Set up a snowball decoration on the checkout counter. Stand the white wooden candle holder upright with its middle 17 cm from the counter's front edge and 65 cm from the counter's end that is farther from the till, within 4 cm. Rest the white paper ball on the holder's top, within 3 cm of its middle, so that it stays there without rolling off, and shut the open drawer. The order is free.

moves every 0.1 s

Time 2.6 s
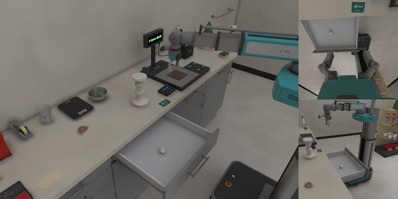C536 R537658552500600501564500576070e561609545

hold
R497500502501499502500
R493500506503498505500
R488499511506496508500
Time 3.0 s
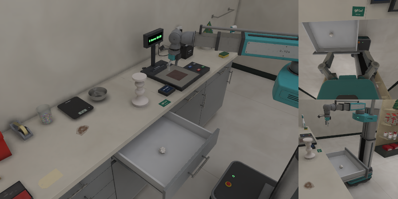C536 R535658554495600504563500578070e561609545

R483497515509495510500
R480496517510494512500
R479494517510493514500
R479492518510493515500
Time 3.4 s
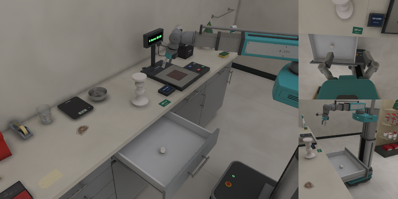C536 R526656561475595516555500584070e562609546

R479489518510493515500
R479488518509493515500
R479486517508494515500
R478484517508494516500
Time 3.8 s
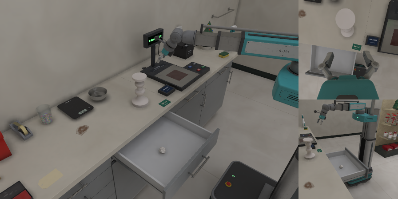C536 R516651569453585525546500589070e563609549

R479483517508493516500
R480482517507493515500
R481482516507494514500
R485484513505496512500
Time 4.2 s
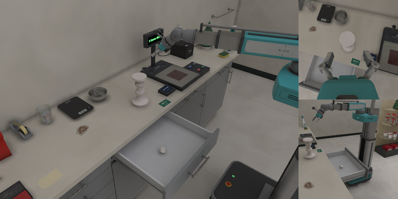C536 R508643576433569527537500593070e564609554

R489488509503497509500
R494493505502498505500
R498497502
hold
hold
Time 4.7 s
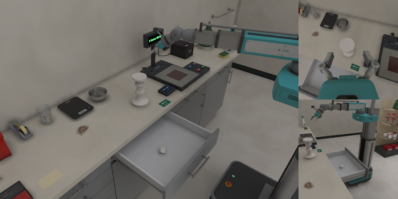C536 R506641577428564527535500594070e564609556

hold
R500501500
R500505500e500505500
R500509500e500510500
R500513500e500513500
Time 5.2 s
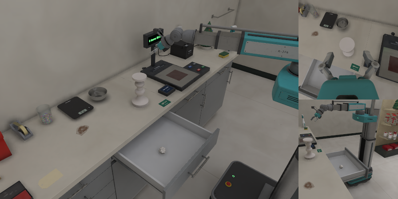C536 R506643578428564527535500594070e564611556

R500516499e500517500
R500519499e500519500
R500522500e499521500
R500525500e498522501
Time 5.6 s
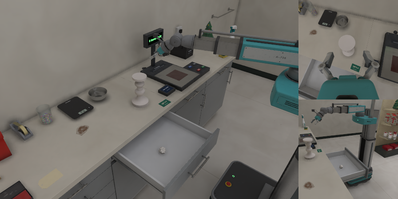C536 R505651577428565527535500594070e564620556

R500527500e498522501
R500528500e498522501
R500527500e499522501
R500525500e500522500
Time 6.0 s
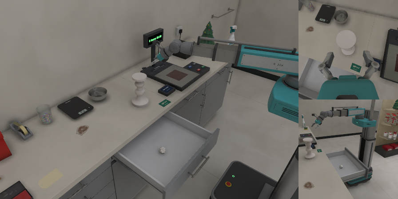C536 R505662577430566526535500594070e563630557

R500525500e500522500
R500525500e500522500
R500525500e500522500
R500525500e500522500
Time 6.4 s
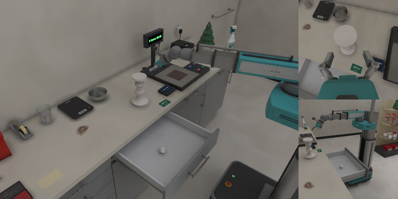C536 R505672577429566527535500594070e563640557

R500525500e500522500
R500525500e500522500
R501526500e500522500
R501526500e500522500
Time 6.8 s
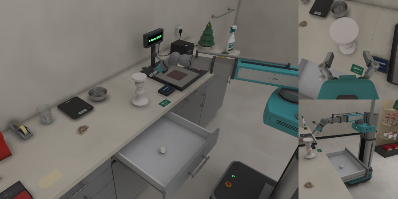C536 R505680577429566527535500594070e563650557

R500526500e500522500
R500524500e500522500
R500524500e500522500
R500525500e500522500
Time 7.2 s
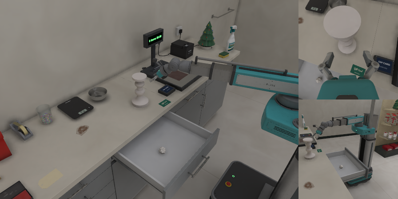C536 R505692577429566527535500594070e563660557

R500525500e499522500
R500525500e500522500
R500526500e499522500
R500525500e500522500
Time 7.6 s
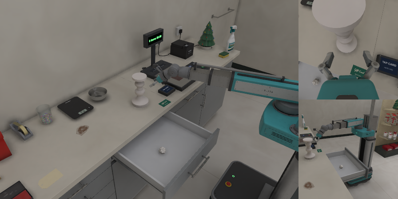C536 R505702577429566527535500594070e563670557

R500526500e500522500
R500526499e500522500
R500525500e500522500
R500524500e501522500
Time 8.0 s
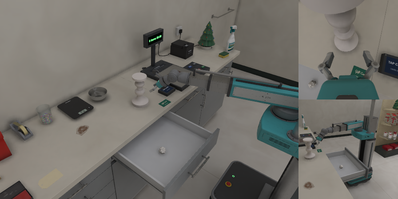C536 R505712577430566526535500594070e563680557

R501524500e500522500
R500525500e500522500
R500526500e499522500
R500525500e500522500
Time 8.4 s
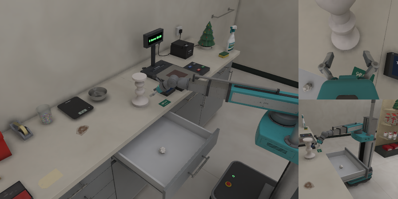C536 R505722577429566527535500594070e563690557

R500521500e502522499
R500517500e502520499
R501513500e502515499
R501508500e501509500
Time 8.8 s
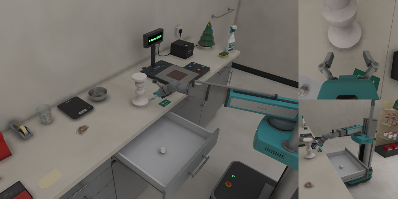C536 R505730577428564527535500594070e564698556

R500504500e500505500
Re500502500
hold
hold
R497495500502500504500
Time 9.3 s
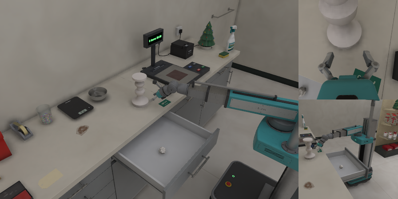C536 R505731577428564527535500594070e564699556

R494489500503500508500
R492483500504499511500
R489477500505499514500
R487474500506500516500
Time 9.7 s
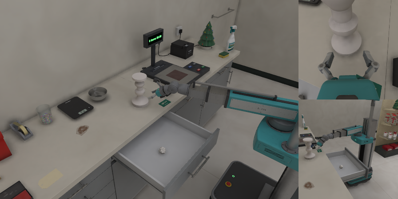C536 R502724577419550530534500594070e565699555

R486474501506500516500
R482477504505499514500
R478483507504500510500
R473491509503500506500
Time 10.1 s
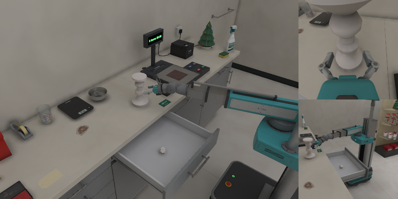C536 R494714579411531532534500594070e561699555

R472496509
R476499509
R482499507
R490499504
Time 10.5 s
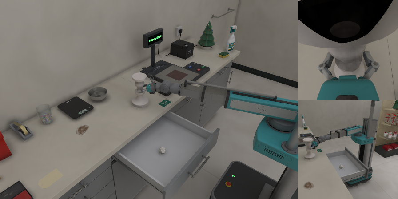C536 R483714582410529532534499594070e551700559

hold
R501499500499500500460
R501499500499500500460
R500500500500500499460
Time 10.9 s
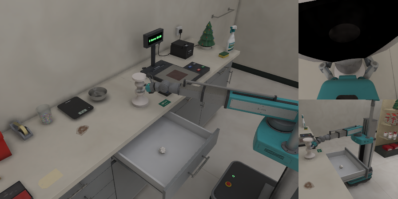C536 R483714583410529532534500594066e550700559

R500499500500500499460
R500499500500500500460
R500500500500500500460
R500500500500500500460
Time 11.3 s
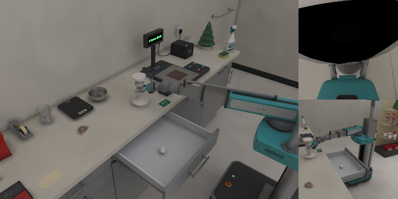C536 R483713583410529532534500594043e550699559

R500500500500500500490
R500500500500500500490
R500500500500500500490
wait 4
R500498500
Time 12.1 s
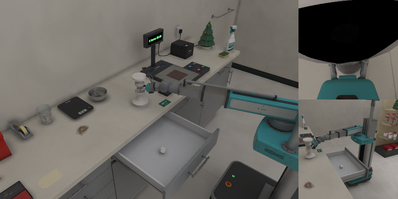C536 R483713583410529532533500594042e550699559

R500492500e500492500
R500485500e500486500
R501483500e500485500
R501489500e500491500
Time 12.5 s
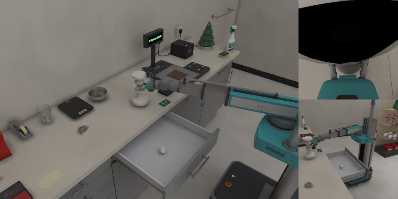C536 R482709583410529532533500594042e550694559

hold
hold
R494499491500499500500
R487499482500498500500
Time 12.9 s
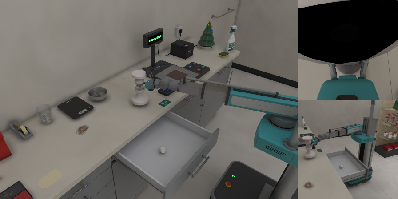C536 R482708582410529531533500594042e549694559

R479499472500497500500
R474499466500496500500
R470499461500495500500
R467499458500494500500
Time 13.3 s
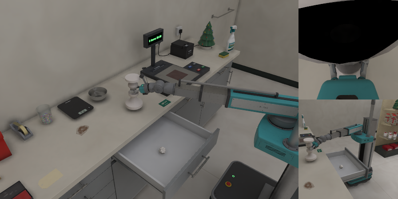C536 R470708567408529526528500596042e539694549

R467499457500494500500
R467499458500494500500
R468499457500494500500
R468499457500494500500
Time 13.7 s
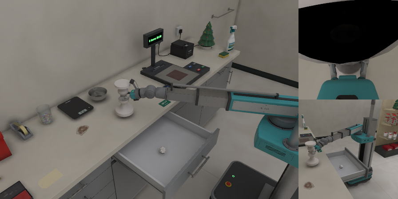C536 R456708548406529518519500598042e526694536

R468499458500495500500
R467499458500495500500
R467499457500494500500
R467499458500494500500
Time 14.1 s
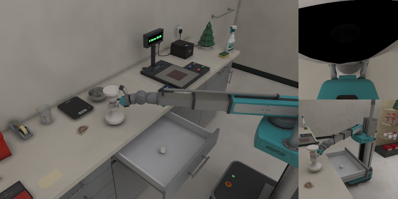C536 R441708529405529511511500599042e512694523

R467498458500494500500
R468499458500495500500
R472499463500495500500
R476498468500495500500
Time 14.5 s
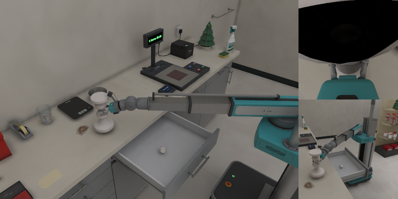C536 R427708511404529503503500600042e498694510

R483498477
R488499483500498500500
R495499492
hold
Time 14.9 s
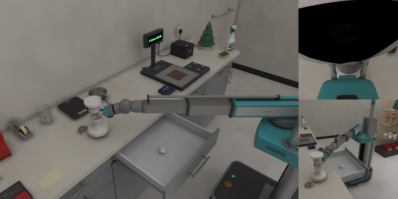C536 R421708504404529500500500600042e492694505

hold
hold
hold
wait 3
R501501500
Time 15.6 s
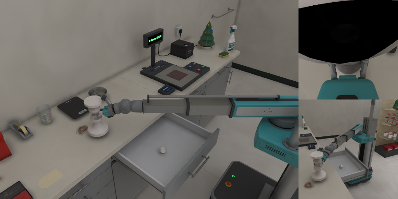C536 R421708504404529500500500600042e492694505

R501507500e501509500
R501513500e501515500
R501514500e501516500
R501509500e501511500
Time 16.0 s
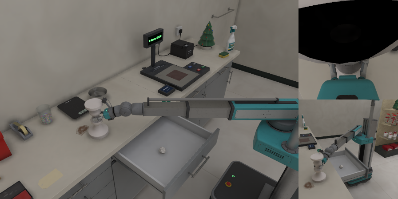C536 R421713504404529500500500600042e493699505

Re500505500
hold
hold
R500500500500500500500
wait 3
R500499500
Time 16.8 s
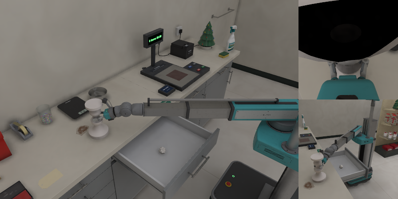C536 R421713504404528500500500600042e493700505

hold
hold
hold
R500500500500500500516
hold
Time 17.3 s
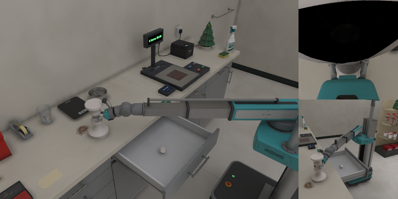C536 R421713504404529500500500600043e493699505

hold
hold
hold
hold
